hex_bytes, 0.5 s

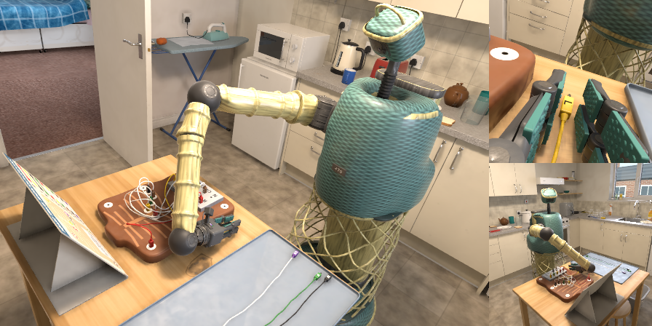R 57 817 933, 64 27 72, 75 0 -67, 22. Base. Camera 846, 6 51 86, 99 -12 0

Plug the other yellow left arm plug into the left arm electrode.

7F98068047FD80B7F9E52800800800
